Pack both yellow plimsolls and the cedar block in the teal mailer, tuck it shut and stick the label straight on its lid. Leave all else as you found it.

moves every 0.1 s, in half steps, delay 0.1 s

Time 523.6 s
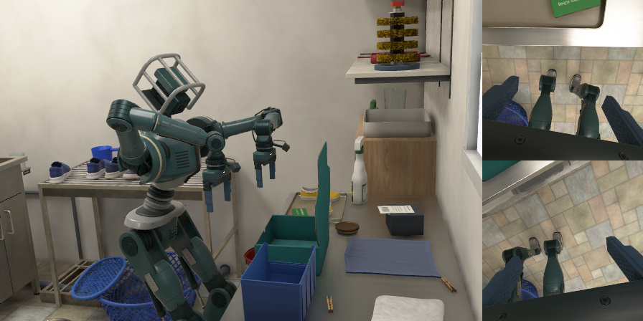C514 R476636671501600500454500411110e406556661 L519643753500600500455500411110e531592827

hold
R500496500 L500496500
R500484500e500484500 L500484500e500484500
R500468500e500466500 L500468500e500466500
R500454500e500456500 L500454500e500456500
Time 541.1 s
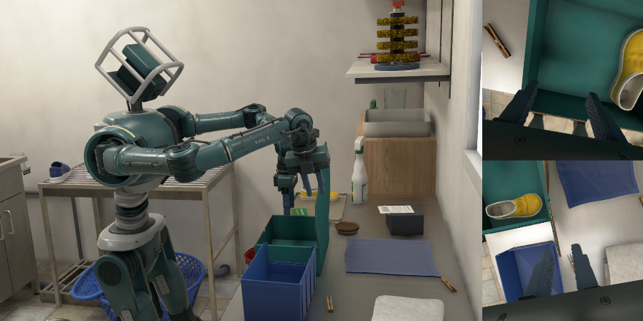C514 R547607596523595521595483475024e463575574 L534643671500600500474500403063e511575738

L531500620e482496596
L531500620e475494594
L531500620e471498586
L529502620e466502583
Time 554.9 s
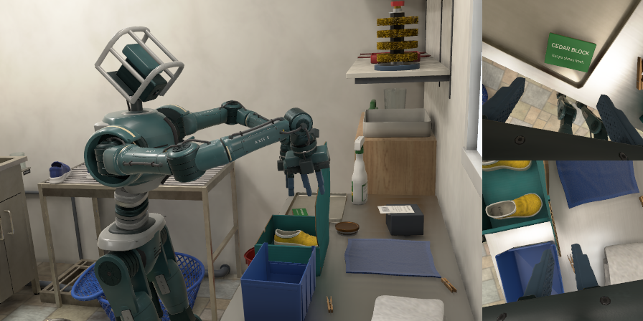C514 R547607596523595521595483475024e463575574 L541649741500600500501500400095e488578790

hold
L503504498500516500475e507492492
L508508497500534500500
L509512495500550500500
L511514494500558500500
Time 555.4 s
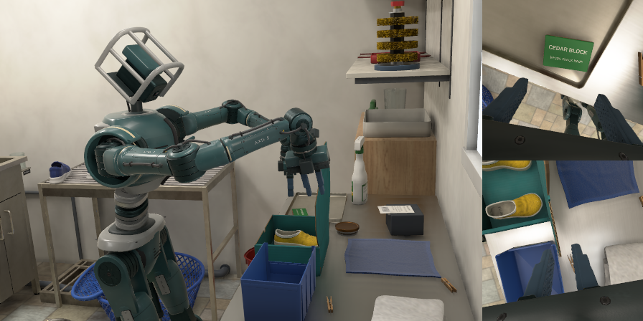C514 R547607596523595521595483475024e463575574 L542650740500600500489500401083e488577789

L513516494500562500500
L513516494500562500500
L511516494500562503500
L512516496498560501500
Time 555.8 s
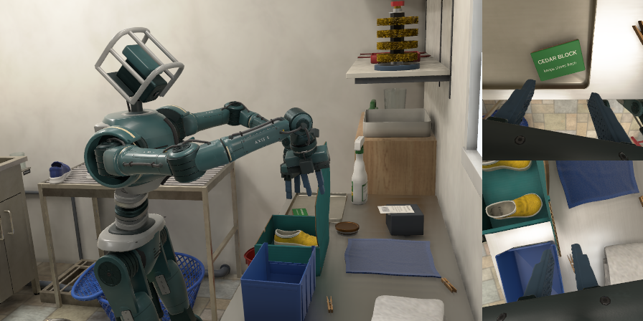C514 R547607596523595521595483475024e463575574 L544653739500600500448500415070e491579787

L512516496500560500500e510504490
L513514494500562500500e510500487
L512516493500562500500e512502486
L512516496500562500500e510508490
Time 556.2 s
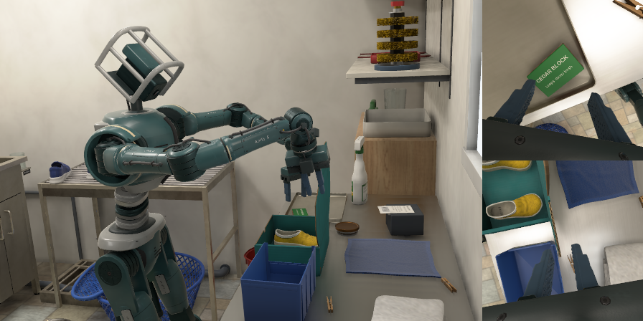C514 R547606596523595521595482475024e463574574 L547657738500600500416500446070e493579785

L512516496498562501500e510508490
L512520496498558501500e510508487
L508544497500542500500e510514487
L503564498500524500500
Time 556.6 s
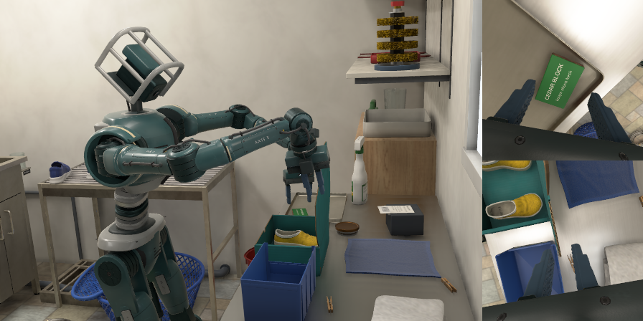C514 R547607596523595521595483475024e463575574 L550660737500600500401500488070e495581782

L500560500500510500500
L500542500
L500522500
L500510500500500500471
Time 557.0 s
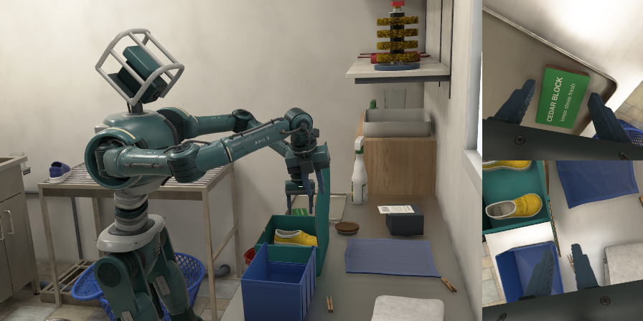C514 R547607596523595521595483475024e463575574 L550672737500600500400500499070e497586779

hold
hold
hold
hold
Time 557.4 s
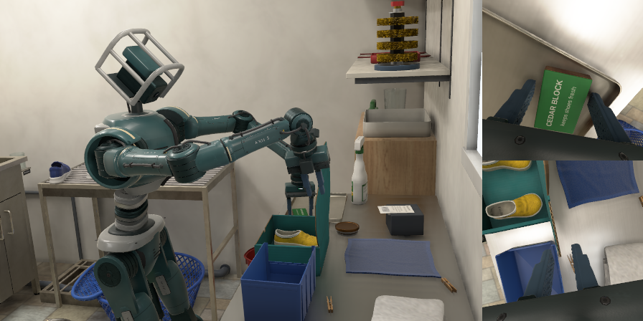C514 R547607596523595521595483475024e463575574 L550673737500600500400500499070e497587779

hold
hold
hold
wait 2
L500474500
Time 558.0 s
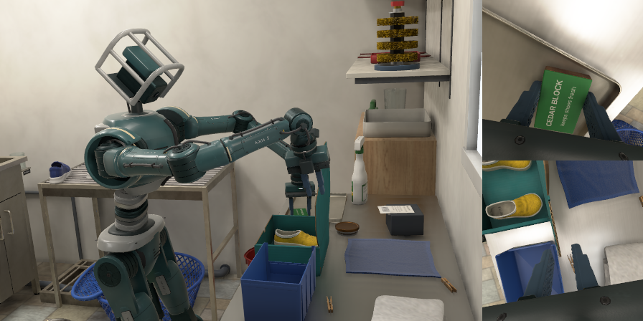C514 R547607596523595521595483475024e463575574 L550673737500600500400500499054e497587779

L500444500
L502412499500498500500
L501396492500492500500
L499408473502472499500e500460497
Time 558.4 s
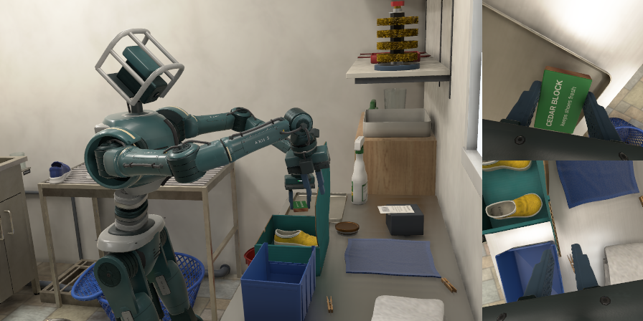C514 R547607596523595521595483475024e463575574 L550663737500600500400500498054e496583781

L497436454502452499500
L497464444501442502500
L497480441500438500500
L495490443500438500500
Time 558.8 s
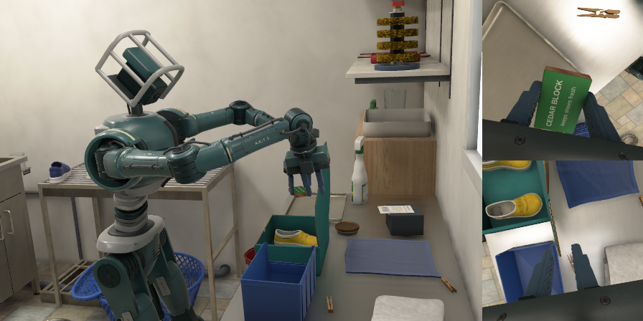C514 R547607596523595521595483475024e463576574 L550648728500600500405500469054e497576779

L495492443499438498500
L497490441499436498500e520486464
L496490440500436500500
L495490435500438500500
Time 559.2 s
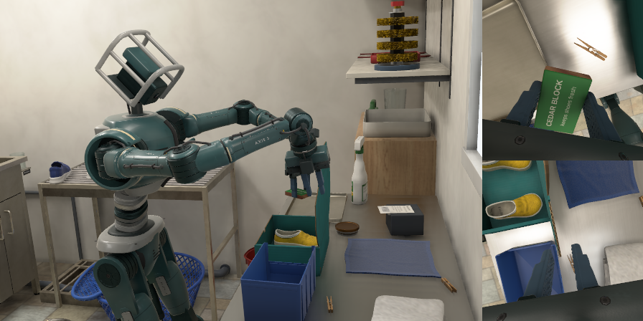C514 R547607596523595521595483475024e463576574 L549646716500600500429500430054e501575772

L493492429500440500500
L489490409500448497500
L485492387500460497500e527494418
L480496378500478500500e524494407
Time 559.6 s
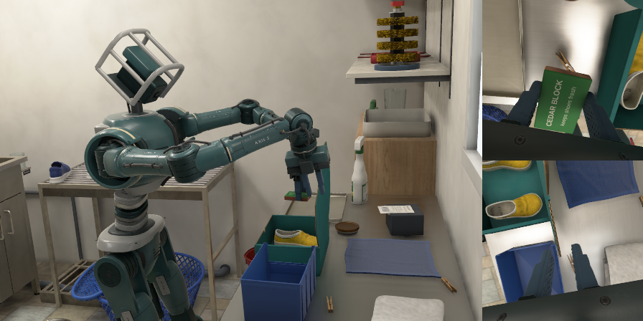C514 R547607596523595521595483475024e463575574 L547644700500600500464500407054e506573761

L479498377e519498401
L479498377e512504399
L479498377499500498500e505504394
L477500378
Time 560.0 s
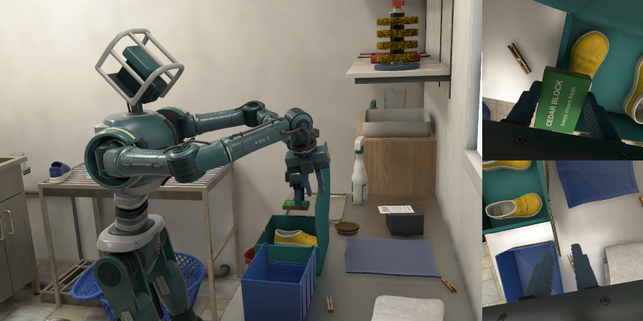C514 R547607596523595521595483475024e463575574 L543643674499600500473500404054e510573739

L478506385
L484532416
L493560452
L498580481
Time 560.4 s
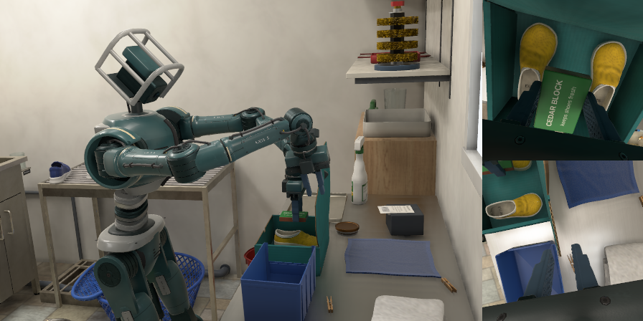C514 R547607596523595521595483475024e463575574 L539645651500600500474500404054e509577718

L499586496e494544487
L498586501e496544485
L500580503e495542484
L500564500
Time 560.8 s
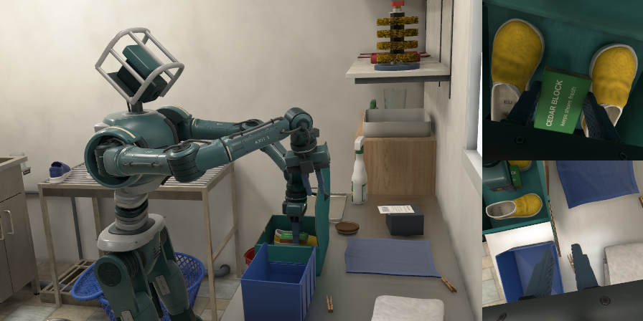C514 R547607596523595521595483475024e463575574 L539663649500600500474500404054e508587713

L500542500
L500522500
L500506500
hold
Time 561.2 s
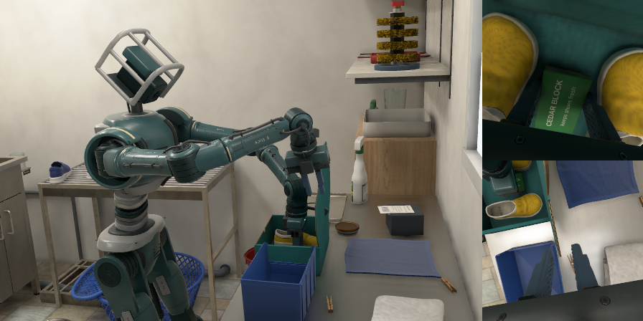C514 R547607596523595521595483475024e463575574 L539673649500600500474500404054e507593711

hold
L501498502500498500510
hold
L500500500
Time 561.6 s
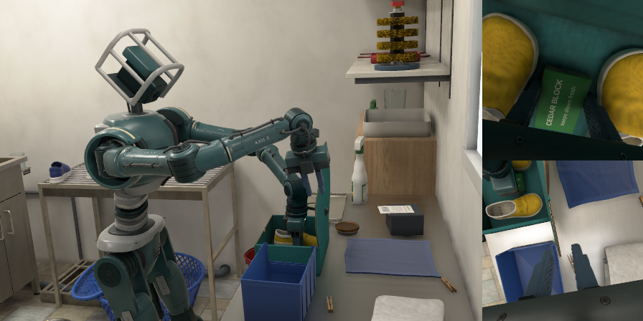C514 R547607596523595521595483475024e463575574 L539673649500600500474500403060e507593711

hold
L500494500
L500464500
L500430500
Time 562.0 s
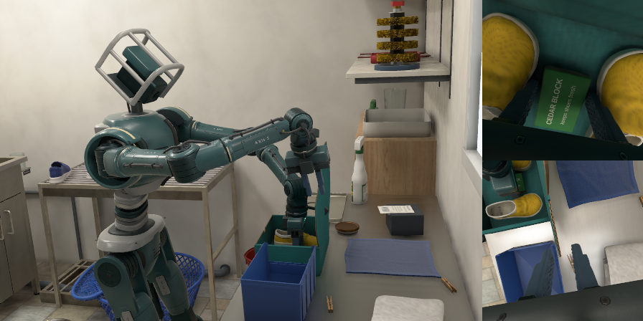C514 R547607596523595521595483475024e463575574 L539672649500600500474500403064e507593711

L500398500
Re500502500 L498382504500504500460e507428522
L502386516498520497500e509430537
L508406529498538494500e505440552
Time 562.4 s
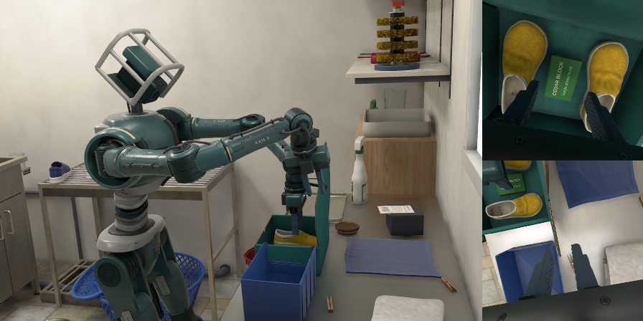C514 R547607596523595521595483475024e463576574 L538650649501600499472500404056e509581716

L515430542495552491500e507458561
L519446546494560489500e505468567
L519454546494564489500
L520456545494564489500
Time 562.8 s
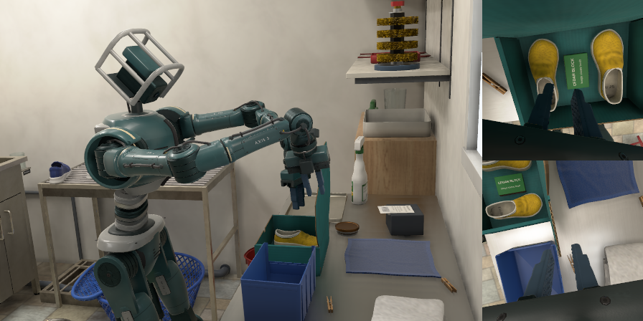C514 R547607596523595521595483475024e463576574 L541635658507600494437500422024e510571728

L519456546494564489500
L519456546494564489500
L519456546493564488500e491486563
L518454545493562488500
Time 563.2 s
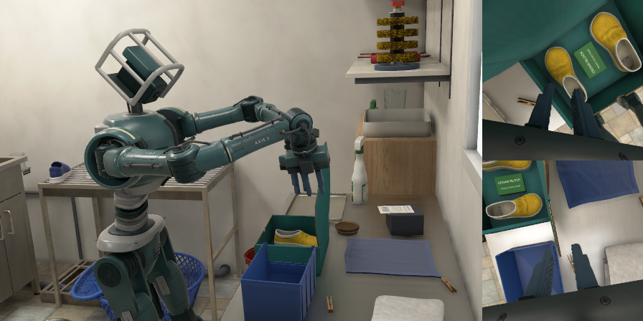C514 R547607596523595521595483475024e463576574 L545626668511598485409504459024e509569743

L516454546494562489500
L517456548496564488500
L528454552494562489500
L542450556494556489500
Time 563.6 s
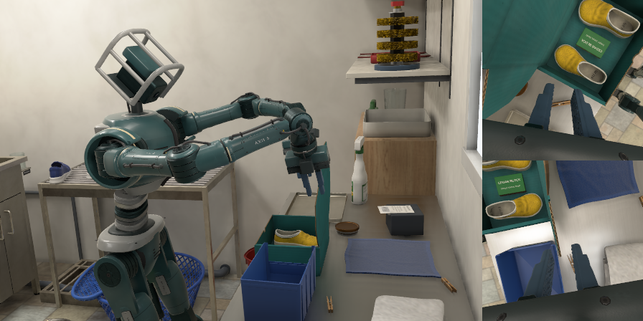C514 R547607596523595521595483475024e463576574 L549616678511596475401513504024e507567756

L569452558497536492500
L589460555500518497500
L589480532500506500500e511492459
L573498509
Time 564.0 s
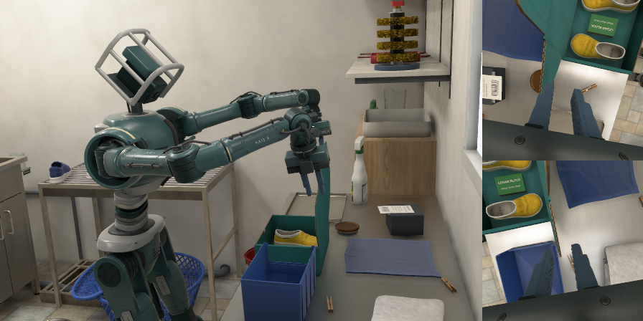C514 R547607596523595521595483475024e463576574 L564606690509595470405517526024e506568758

L543502496
L515502496
hold
hold
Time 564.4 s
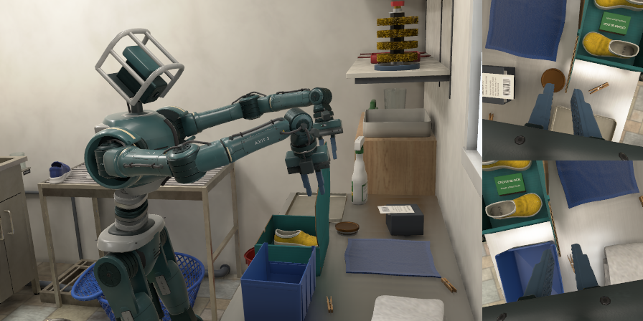C514 R547607596523595521595483475024e463576574 L572607690509595470405517526024e508567751

R500512503503502510500e513492513 L498512494504498512500e506494475
R499526506506504521500 L493524488507496522500
R500542510506504521500 L492540483506494521500
R500554513505502516495 L492554483504496515495
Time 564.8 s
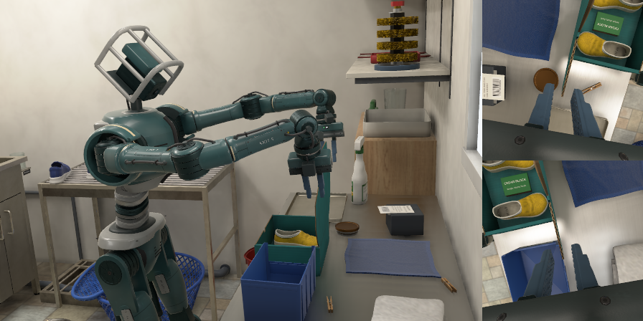C514 R547610597515596523596492473024e466575577 L571610688500596473403507524024e509567746

R503550513502500509500 L493550485502498509500
R503544510500500503495 L496544488501500504495
R502526506 L499526493
R500510503500500500495 L500510497500500500496
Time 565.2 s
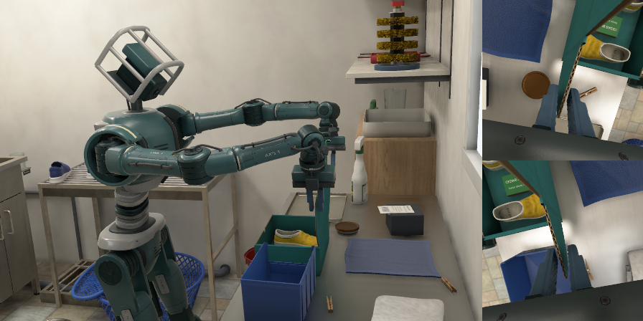C514 R547620600509596525596498472015e468579581 L570620685495597475403501523014e510572741

R500498500
R500498500500500500497 L498500501499500498497
hold
R500500500500500500497 L500500500500500500497
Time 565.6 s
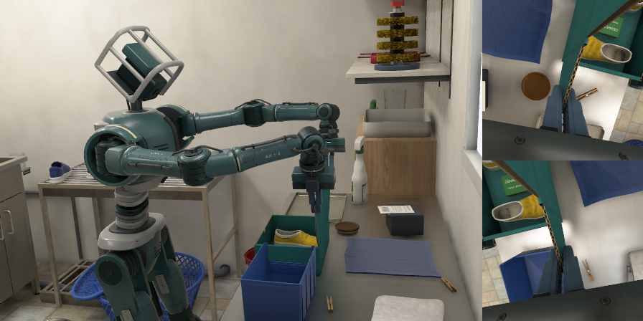C514 R547621600509596525596498472004e468580581 L570621685495596474403502523004e511573741

hold
hold
R492500503499516498500 L493500501500484500500
R487500506500532497500 L486500501500468500500
